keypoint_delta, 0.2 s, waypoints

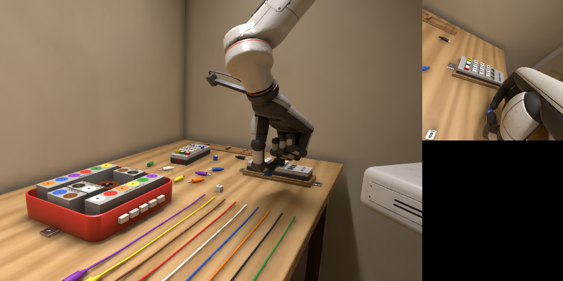R 145 223 698, -4 100 -1, 76 4 65, 0, tips 24 50 155, 26 79 158, 10 63 94, -14 58 84, -31 58 76. Base. Camera 281, 1 21 98, 100 -3 0

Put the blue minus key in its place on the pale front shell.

R541500550502500500498499505t502512495i502489495m500500498r499501498l500500499 B500500500
